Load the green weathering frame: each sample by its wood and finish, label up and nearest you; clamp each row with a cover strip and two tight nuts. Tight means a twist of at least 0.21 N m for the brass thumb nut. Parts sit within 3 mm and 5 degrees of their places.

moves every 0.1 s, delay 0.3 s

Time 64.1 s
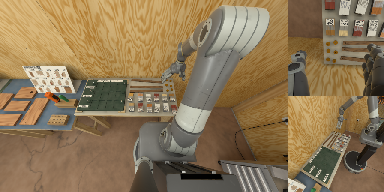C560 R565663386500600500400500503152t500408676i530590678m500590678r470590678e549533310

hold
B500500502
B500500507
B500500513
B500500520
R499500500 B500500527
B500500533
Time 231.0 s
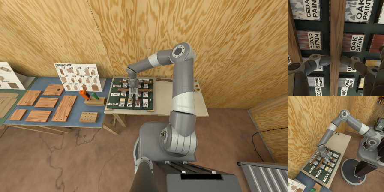C560 R478709388500600500495500400020t500476658i530613665m500519661r470615665e549581353

hold
hold
R500501500t500506497i500505496m500491496r500505496
Rt500502499i500502499m500497499r500502499
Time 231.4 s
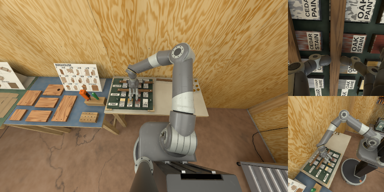C560 R478710388500600500495500400020t500476658i530613665m500519661r470615665e549581353

Rt500499500i500499501m500501500r500499500
Rt500498500i500497502m500502500r500497502
Rt500496500m500504500
Rt500495500m500505500
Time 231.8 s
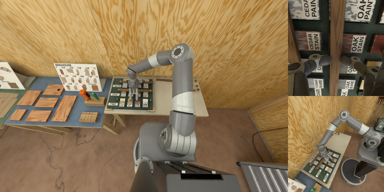C560 R478710388500600500495500400020t500476659i530616663m500519661r470618663e549581353

Rt500489500i500506496m500513500r500505496
Rt500486506i500508494m500519509r500507494
Rt500479516i500509494m500522517r500508494
Rt500476516i500506495m500526515r500506495
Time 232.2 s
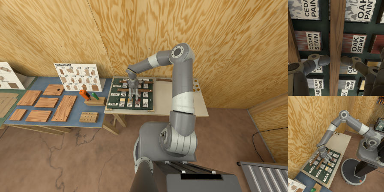C560 R478710388500600500495500400028t500472658i530613665m500523661r470615665e549581353

Rt500478511m500521508
Ri500502498
Rm500507501r500501499
Ri500501499r500501499
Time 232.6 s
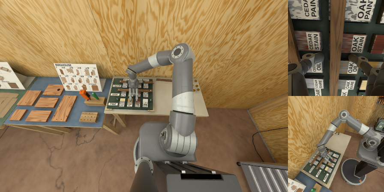C560 R478710388500600500495500400079t500449673i530623659m500551677r470623658e549581353

Rt500499499
hold
hold
hold
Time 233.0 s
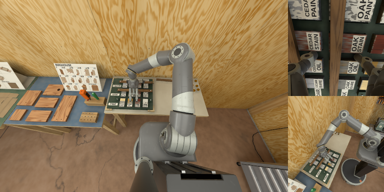C560 R478710388500600500495500400099t500438676i530624657m500561678r470624657e549581353

R500499500
R500495500
R501489500
R504481501
R509475503
R524476507
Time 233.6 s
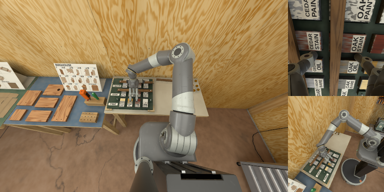C560 R478707388500600500495500400100t500438676i530624657m500561678r470624657e549580352

R539482511500501500500e529488489
R548490515e534494490
R550496516500502500500e532497490
R551499516
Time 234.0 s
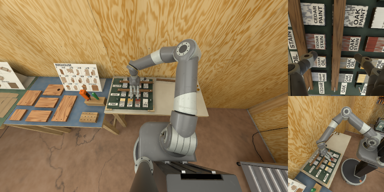C560 R486698390500600500495500400100t500438676i530624657m500561678r470624657e558573348

R551500515499502500500
R552500515
R552500516500502499500
R551500516e525503490
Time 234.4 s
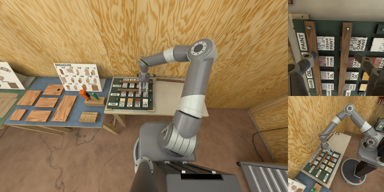C560 R508696397500600500492500400100t500438676i530624657m500561678r470624657e571571343

R551500515500502500500
R552500516500502500500
R552500516500502500500
R551500516
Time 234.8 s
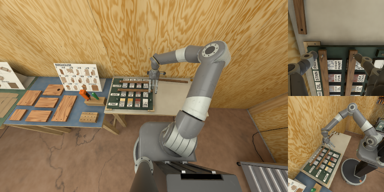C560 R534696404500600500489500401100t500438676i530624657m500561678r470624657e582573338

R551500515500502499500e519509493
R552501516
R551503516501502500500
R548508515501502500500
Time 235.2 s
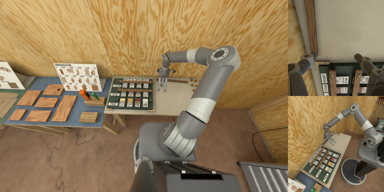C560 R557696411500600499487499401100t500438676i530624657m500561678r470624657e591576334

R543514512500502500500
R529521509500502499500
R515525505
R504520502501501499500
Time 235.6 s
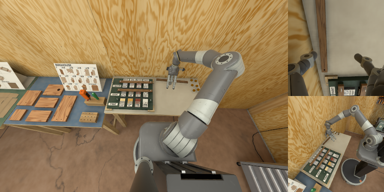C560 R578700417499600499484499401100t500438676i530624657m500561678r470624657e597582334

R501513501
R500507500500501500500
hold
hold
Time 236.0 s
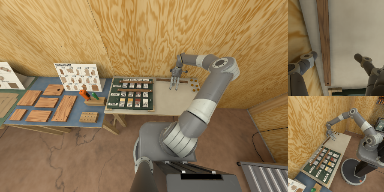C560 R582708418500600500482500402100t500438676i530624657m500561678r470624657e598588335

hold
R499505501
R498511502e501510503
R498514501
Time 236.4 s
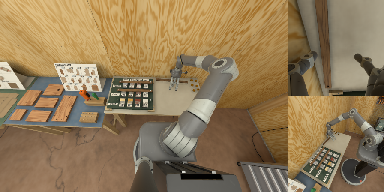C560 R582709418500600500482500402100t500438676i530624657m500561678r470624657e598588335

R499513498
R498509493t500499501
R497503487
R498500484
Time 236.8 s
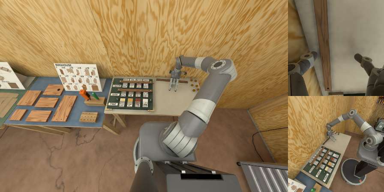C560 R581714418500600501482501402100t500438676i530624657m500561678r470624657e598592336

R498500484t500501500
R497500485
R497500485
R497500484t500501499
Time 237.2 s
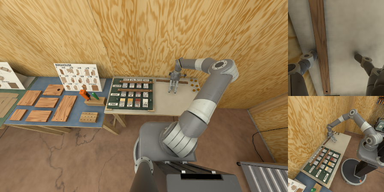C560 R580715413500600500482500402101t500436676i530624657m500561678r470624657e600589334

R498500484
R498500486
R498500487e505496493
R498500490
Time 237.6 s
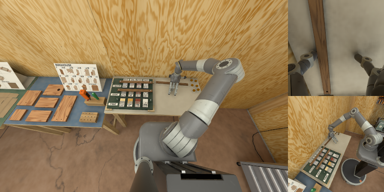C560 R579715405500600500482500402100t500437676i530624657m500561678r470624657e601585331

R499500493
R499499498
R500497501
R500492502t500500501
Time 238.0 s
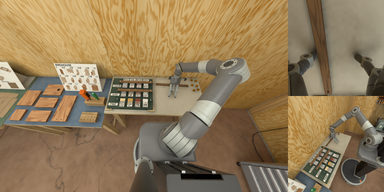C560 R578715401500600500482500402100t500437675i530624657m500561678r470624657e603583329

R500489502
R500493501
R500498500
hold
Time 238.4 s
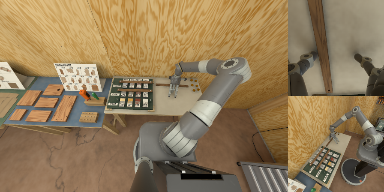C560 R578713401500600500482500402100t500437676i530624657m500561678r470624657e602582328

hold
R501498505t500508500m500492500
R502497510500499500500t500511500m500488500
R502496515500497500500t500511500m500488500
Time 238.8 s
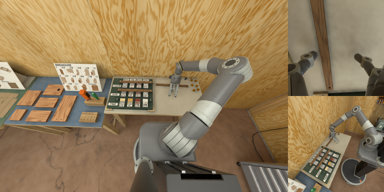C560 R578712402500600500482500402100t500437676i530624657m500561678r470624657e602581328

R502495516500497500500m500488495
R502495513500498500500t500505500m500488489
R502497508500498500500t500506497m500487483
R501499504t500510489m500489486
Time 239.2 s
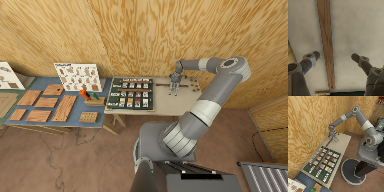C560 R579710407500600500485500401077t500448676i530624657m500548677r470624657e601583330

Rt500512484m500490492
R500500500t500511485m500497498
Rt500509490m500495500
Rt500506495
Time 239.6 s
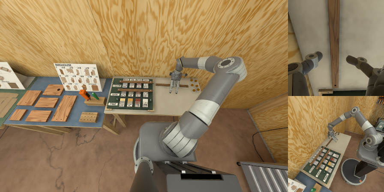C560 R580709410500600499487499401054t500456671i530624657m500533661r470624657e600584331

Rt500505499
Rt500504500
Rt500494505i500499501m500496498r500499501
Rt500492504i500501500m500499500r500501500
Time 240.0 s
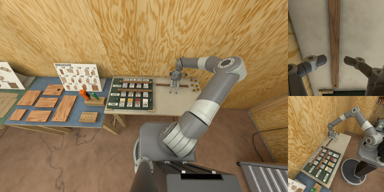C560 R580709410500600500487500401037t500467657i530624657m500528660r470624657e600584331

Rt500502500m500501500
Rm500502501
hold
R501503500
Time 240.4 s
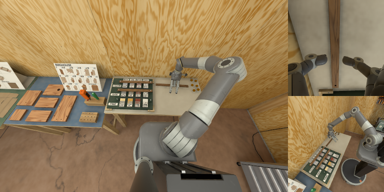C560 R580709410500600500487500401039t500464660i530626656m500526660r470625656e600584331

R501508501500499500500
R501513501
R501515501500499500500
R501514501501499500500
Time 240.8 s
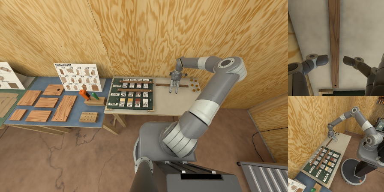C560 R580710410500600500487500401034t500470658i530623658m500527660r470625656e600585332

R500513500501498500500
R500511499e503510502
R500507500
R500504500
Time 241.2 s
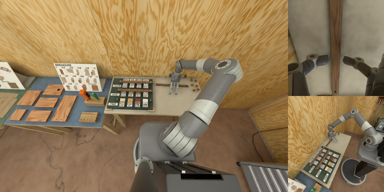C560 R580717410500600500489500401034t500470658i530623658m500527660r470625656e600589333

R500501500500499500500
R500500500
hold
Rm500499500
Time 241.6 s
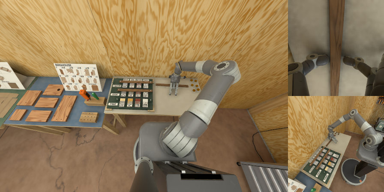C560 R580719410500600500490500400034t500470658i530623658m500527660r470625656e601591333

Rt500504500m500495500
hold
Rt500505500m500495500
Rm500495500
Rt500503500m500495500
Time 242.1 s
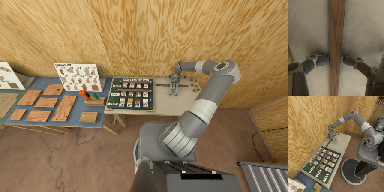C560 R580719410500600500491500400030t500472658i530623658m500525660r470625656e601591333

Rt500503500m500495500
Rt500500499i500501499m500498499r500499501
Rt500502498i500499501m500495497r500496503
Ri500497502r500494505
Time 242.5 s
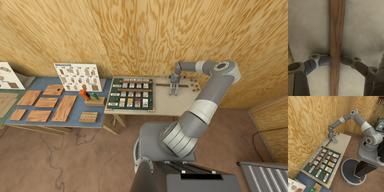C560 R580719410500600500491500400022t500475659i530623658m500520661r470625656e601591333

R500500500t500503499i500496503m500494498r500493505
Ri500497503r500492506
R500499500i500494505
R500498500t500504498i500494505r500495504
R500496500t500505498i500496503m500494498r500496503
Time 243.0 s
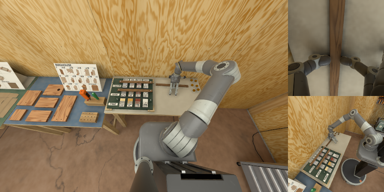C560 R580719410500600500491500400021t500475658i530619662m500519660r470618662e601591333

R500493500m500493497r500495504
R500491500t500506497i500499501m500492496r500494504
R500488500t500506497i500496502m500491495r500493504
R500485500
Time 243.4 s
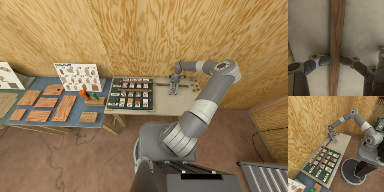C560 R580717410500600500491500400020t500476658i530614666m500519661r470612667e601590333

R500481500t500507497i500496502m500489495r500494503
R500479500i500492505r500494503
R500478500t500508496i500492505m500488494r500493504
R499479499i500492505r500494503
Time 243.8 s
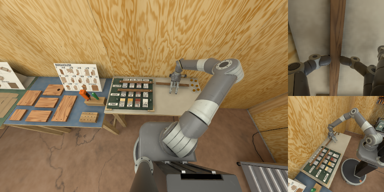C560 R580711410500600500490500400019t500476658i530609668m500518660r470604671e601585331

R500481500i500494503r500495502
R500485500e502495496
R500490500i500496502r500498501e503499497
Rt500508496i500496502
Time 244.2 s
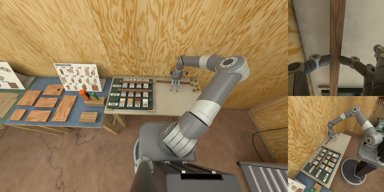C560 R580702410500600500491500400019t500476658i530601674m500518661r470597675e600579329

hold
hold
R494500497
R486499493
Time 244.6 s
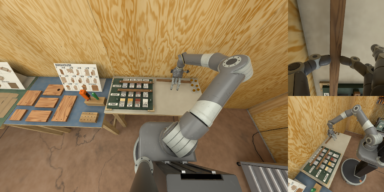C560 R580699410500600500490500400020t500476659i530597676m500518661r470595676e601579328

R477499489
R469500485
R460500480500499500500
R453499477
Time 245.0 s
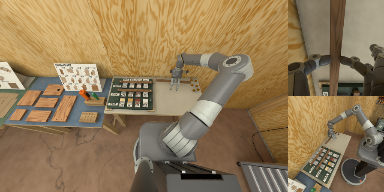C560 R574699407500600500490500400020t500476659i530596676m500518661r470595676e600577328

R450499475e486489504
R450500475e486491505
R451500476499499500500e483491507
R451499476e481492508
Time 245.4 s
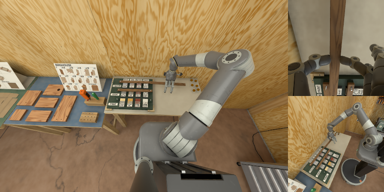C560 R557699399500600500491500400020t500476659i530596676m500518661r470595676e594571329

R450499476e480493508
R451499476500499501500e478494509
R451500475e477495510
R451500475500499500500e474497512
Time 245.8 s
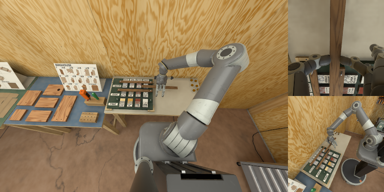C560 R536699389500600500492500400020t500476659i530596676m500518661r470595676e585567332

R450500476e473498512
R451499476
R451499475
R451499476500499501500
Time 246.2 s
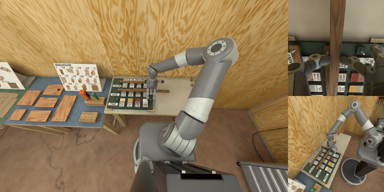C560 R511699377500600500493500400020t500476659i530596676m500518661r470595676e574565337

R453500477
R457501479499499500500e472506511
R465502482e477507510
R474503487e481506507
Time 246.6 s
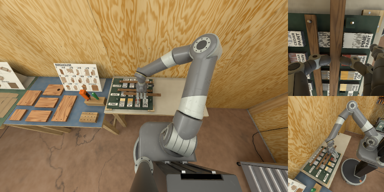C560 R489699367500600501494501400020t500476659i530596676m500518661r470595676e560565342

R485504492500499501500
R494505497
R499503500
R500501500
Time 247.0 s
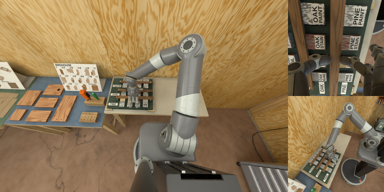C560 R477701361500600500495500400020t500476659i530596676m500518661r470595676e551568346

hold
hold
hold
R500501500
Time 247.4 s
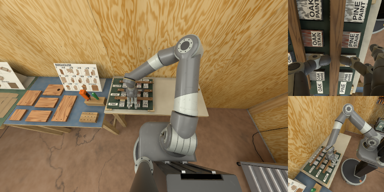C560 R477702361500600500495500400020t500476659i530596676m500518661r470595676e550568346

R500503500
R500504500
R500504500
R500504500
R500505500
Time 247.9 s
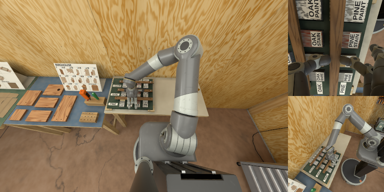C560 R477703361500600500495500400020t500476659i530596676m500518661r470595676e550569347

R500505500
R500505500
R500504500
R501504500
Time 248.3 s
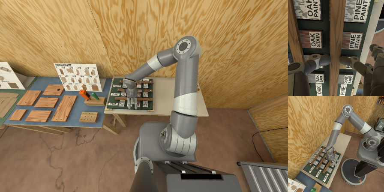C560 R477705361500600500495500400020t500476659i530596676m500518661r470595676e550570347

R501505500
R500505500
R499504500
R500504499
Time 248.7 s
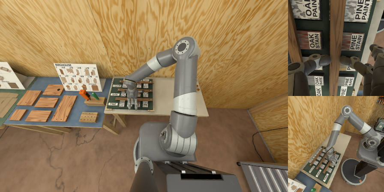C560 R477708361500600500495500400020t500476659i530596676m500518661r470595676e549572348

R500504499
R500503500
hold
hold
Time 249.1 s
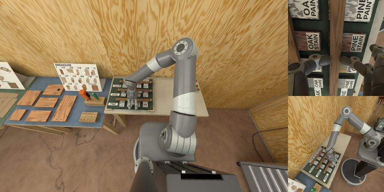C560 R476709361500600500495500400020t500476659i530596676m500518661r470595676e548573349

R500500500
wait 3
Rt500505498m500493497
R500501500t500501500m500499500
Rt500499500m500501500
Rt500497500m500503500
Rt500496500m500504500
Rt500493500i500505497m500508500r500505497
Ri500517491m500508500r500516492
Rt500497499i500522486r500517491
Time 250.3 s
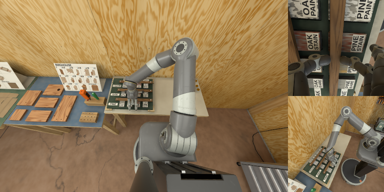C560 R476710361500600500495500400023t500474659i530596676m500520661r470595676e548573349

Ri500519487r500520487
Ri500511491m500501499r500514489
Ri500511491r500512491
hold
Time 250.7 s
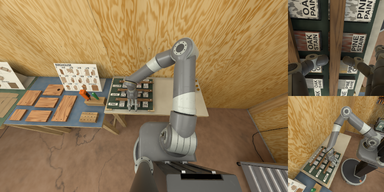C560 R476710361500600500495500400036t500469658i530614666m500528661r470610668e548573349

Rr500504497
hold
R501498500i500501499
R501493500
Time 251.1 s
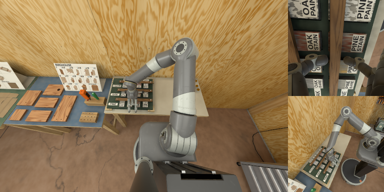C560 R476710361500600500495500400036t500469658i530624658m500528660r470624657e548573349

R500487499
R500478499
R500473500i500502498
R500477500
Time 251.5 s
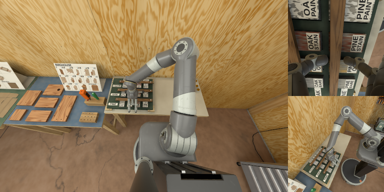C560 R477707360500600500495500400036t500469658i530623658m500528660r470625657e549571348

R500485500
R500493501
R500498500
hold
